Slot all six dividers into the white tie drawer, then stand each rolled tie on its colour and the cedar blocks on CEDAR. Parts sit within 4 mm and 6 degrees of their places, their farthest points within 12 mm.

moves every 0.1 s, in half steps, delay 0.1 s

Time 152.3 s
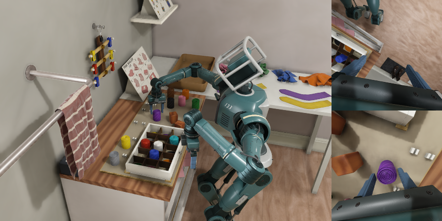C532 R486782689500600500403500477061e551721725 L528727514500600501508501400110e580704471

hold
hold
R500498500500500500480
hold
hold
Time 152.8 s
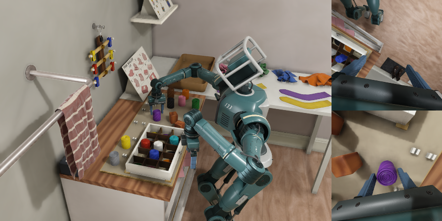C532 R486782689500600500403500477052e551721725 L528728514500600501508501400110e580704471

hold
R500500500500500500497
hold
hold
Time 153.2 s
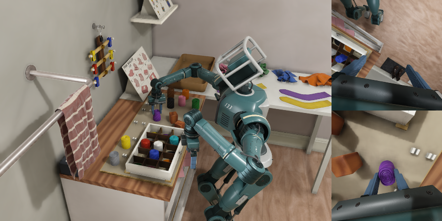C532 R486782688500600500403500477040e551721725 L528728514500600501508501400110e580704471

hold
R500480500
R501458496
R506438477
R512432453
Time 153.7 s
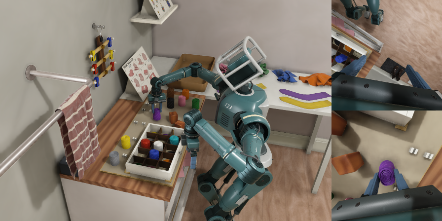C532 R486776688500600500403500477039e550719725 L528727514500600501508501400110e580704471

R518444430
R523462414
R526476408
R525484406
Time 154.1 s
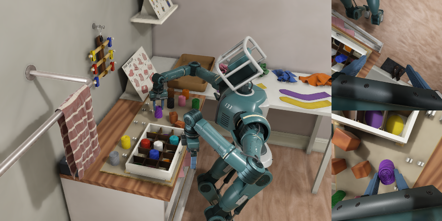C532 R490765672500600500403500477039e544717721 L528728514500600501508501400110e580704471

R525490406
R525494404e454492462
R527498404
R526500408
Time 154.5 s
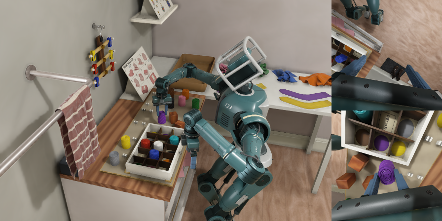C532 R495763652500600500403500477039e535716713 L528727514500600501508501400110e580704471

R521504425
R515506446
R509506472
hold
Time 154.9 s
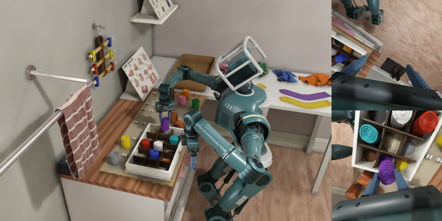C532 R499764638500600500403500477039e529717706 L528728514500600501508501400110e580704471

hold
hold
hold
hold
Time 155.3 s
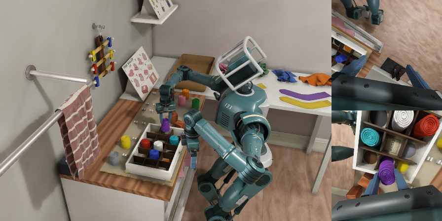C532 R499765637500600500403500477039e529717706 L528728514500600501508501400110e580704471

R498504500
R500526500500498500500
R500550500
R500560500
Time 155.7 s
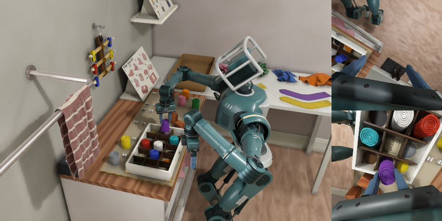C532 R499768637500600500403500476039e529719706 L528728514500600501508501400110e580704471

R500556500
R500542500
R500528500
R500514500
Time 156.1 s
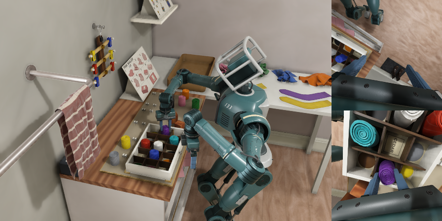C532 R499779637500600500403500476039e529723706 L528727514500600501508501400110e580704471

hold
hold
R500500500500500500522
hold
hold
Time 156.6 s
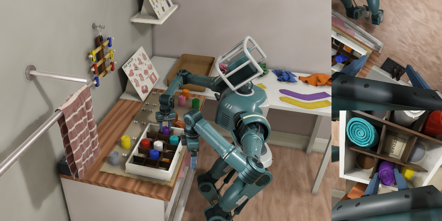C532 R499780637500600500403500476045e529724706 L528728514500600501508501400110e580704471

hold
hold
hold
R500496500
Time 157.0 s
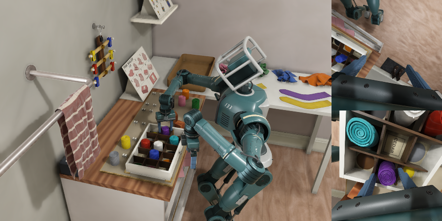C532 R499780637500600500403500476061e529724706 L528728514500600501508501400110e580704471

R500474500
R501450508
R506444542
R509454582
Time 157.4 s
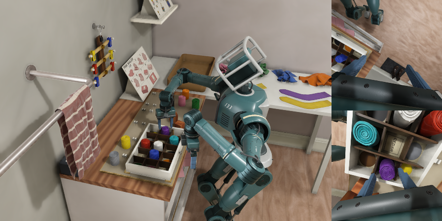C532 R500772641500600500403500476061e531720709 L528728514500600501508501400110e580704471

R511472606
R513488614
R513496616e585490564
R511500616e585488555
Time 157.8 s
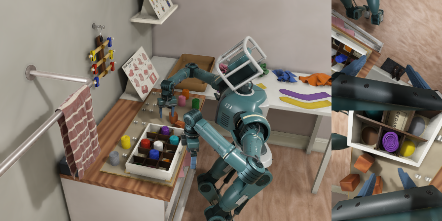C532 R502768661500600499403500476061e543718720 L528728514500600501508501400110e580704471

R513502614
R513506614
R513506614
R511508616
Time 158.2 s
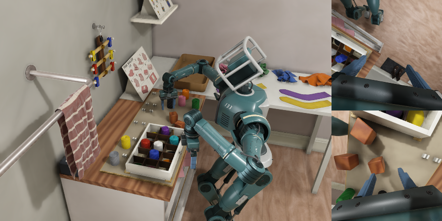C532 R505769688500600499403500476061e566717732 L528728514500600501508501400110e580704471

R511510616
R511512616
R513514614
R512514610
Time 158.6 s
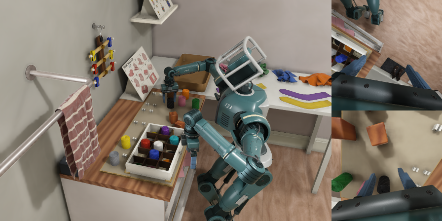C532 R508771713500600499403500476061e579716736 L528727514500600501508501400110e580704471

R509514594
R507514574
R506510542
hold
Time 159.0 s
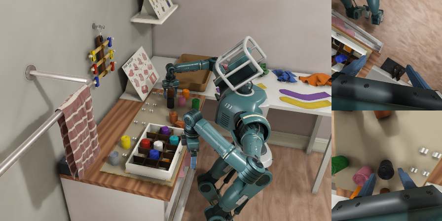C532 R510774729500600500403500476061e584715736 L528727514500600501508501400110e580704471

hold
hold
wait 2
R498500498
hold
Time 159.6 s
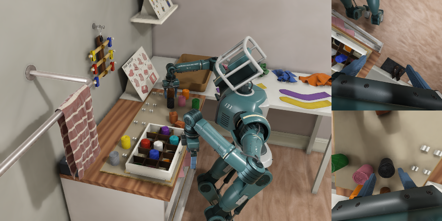C532 R510774729500600500403500476061e584715736 L528728514500600501508501400110e580704471

hold
hold
R502520500
R504538499
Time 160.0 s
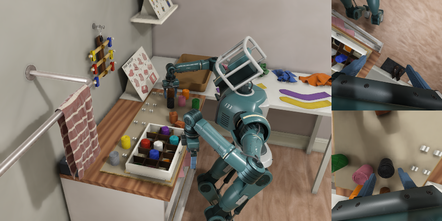C532 R509775729500600500403500476061e584715736 L528728514500600501508501400110e580704471

R502542500
R500532500
R500518500
hold
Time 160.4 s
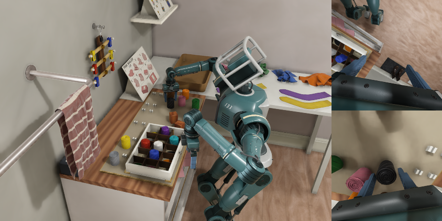C532 R510782729500600500403500476061e583715736 L528728514500600501508501400110e580704471

hold
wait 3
R500500502
hold
hold
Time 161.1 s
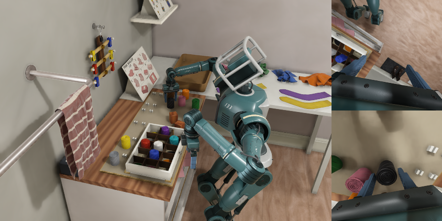C532 R510782729500600500403500476061e583715736 L528728514500600501508501400110e580704471

hold
R500500500500500500480
R500498500
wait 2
R500500500500500500497
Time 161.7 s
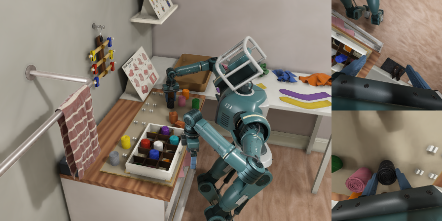C532 R510782729500600500403500476042e583715736 L528728514500600501508501400110e580704471

hold
hold
hold
R500476500
R499452494
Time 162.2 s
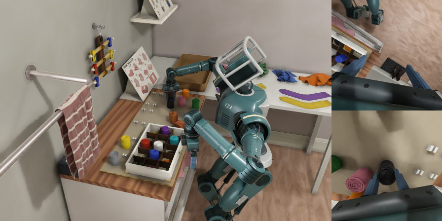C532 R510780729500600500403500476040e584715736 L528728514500600501508501400110e580704471

R499434464500494500500
R500432431500488500500
R497444405500486500500
R497458395500486500500
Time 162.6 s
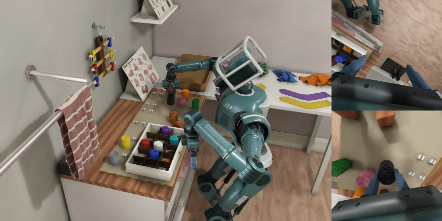C532 R509767716499600500405499469040e582715736 L528727514500600501508501400110e580704471

R498470389500488500500
R497474387500488500500
R497478385500488500500e434498486 Le502500500
R496482387500488498500
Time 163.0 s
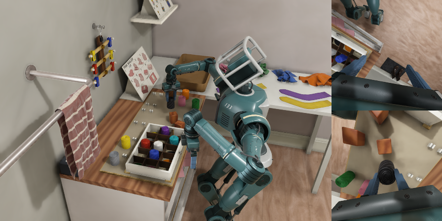C532 R509762695499600500408500462040e574716735 L528727514500600501508501400110e580704471

R497484387500490500500
R497488385500490500500
R497488385498490500500
R497490385498488498500e411492449 Le500500500
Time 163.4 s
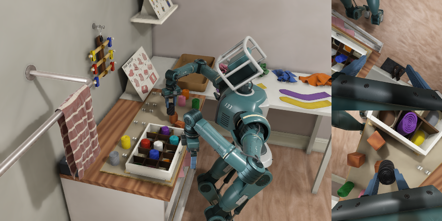C532 R508758668500600501411500454040e552715727 L528728514500600501508500400110e580704471

R497492385498488500500
R497492385500488500500
R497494385500490500500
R497496385498490500500
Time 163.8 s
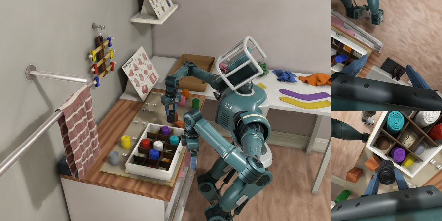C532 R507757643500600501415500447040e534714712 L528727514500600500508500400110e580704471

R497500385498488500500
R497502387498488500500e437492402
R497504387500488500500e445492398
R497506387500488500500e453496397
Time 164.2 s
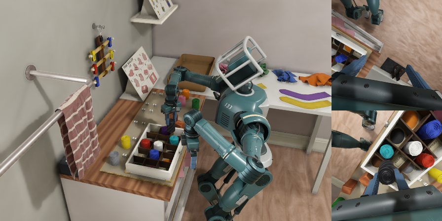C532 R507757619500600500420500440040e520713691 L528728514500600500508500400110e580704471

R497512387498486500500e462500395 Le500500500
R499520392498486500500
R498532425498488500500
R499536460498492500500
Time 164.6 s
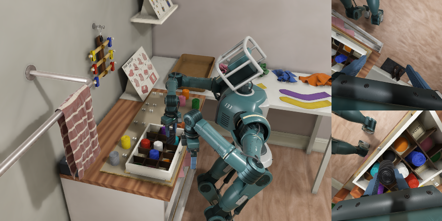C532 R506761598501600500426501432040e514714672 L528728514500600501508501400110e580704471

R500528488498496500500
hold
hold
hold
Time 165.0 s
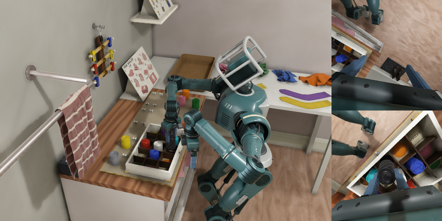C532 R506765596500600500427500431040e514716670 L528727514500600501508501400110e580704471

hold
hold
hold
R500524498
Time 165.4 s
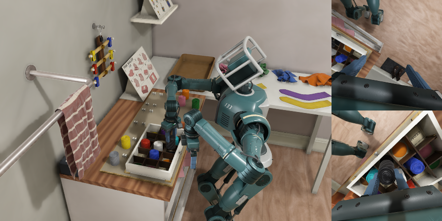C532 R506765596500600500427500431040e514716670 L528728514500600501508501400110e580704471

R502550498
R502562498
R500556500
R500542500
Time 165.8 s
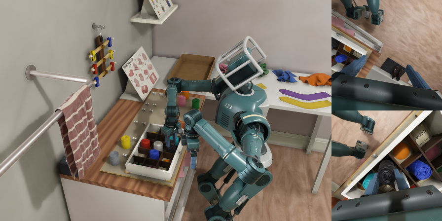C532 R506776596500600500427500431040e514722670 L528728514500600501508501400110e580704471

R500528500
R500514500
hold
hold
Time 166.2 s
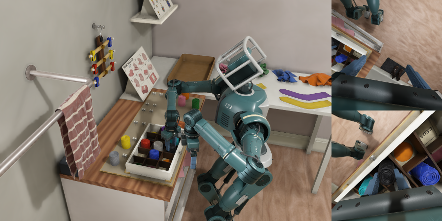C532 R507780596500600500427500431040e514724670 L528727514500600501508501400110e580704471

R500500500500500500521
hold
hold
hold
hold
